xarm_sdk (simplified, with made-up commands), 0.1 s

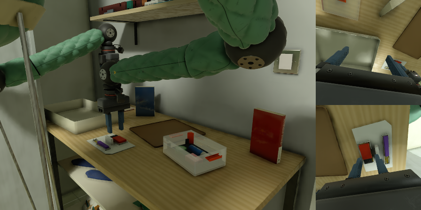R 489 266 795, 0 0 -100, -100 3 0, 38. L 623 509 945, 0 0 -100, 0 -100 0, 110. Camera 54 -447 1097, 65 71 -25, 73 -68 -1
right.set_servo_cartesian([489.4, 265.9, 795.1, 180.0, -0.1, -91.9])
right.set_gripper_position(293)
left.set_servo_cartesian([623.3, 508.7, 944.7, 179.9, 0.1, 0.0])
left.set_gripper_position(850)

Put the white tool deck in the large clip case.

right.set_servo_cartesian([470.3, 266.4, 804.8, 180.0, -0.1, -91.9])
right.set_gripper_position(224)
left.set_servo_cartesian([623.1, 508.8, 944.7, 180.0, 0.1, 0.0])
